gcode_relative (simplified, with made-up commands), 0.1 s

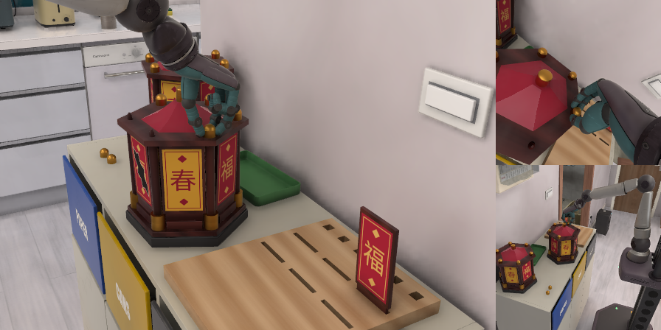R 555 -65 1119, 0 0 -100, 100 5 0, 12, tips 15 32 124, 24 58 125, 7 60 125, -10 40 61, -21 39 56. Base. Camera 155 -830 1450, 48 77 -42, 85 -52 2

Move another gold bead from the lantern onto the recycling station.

G91 G1 X-0.1 Y-2.2 Z0.0 A0.0 B0.0 C0.0 S0.0
M100 (little) -0.4 0.0 -1.0
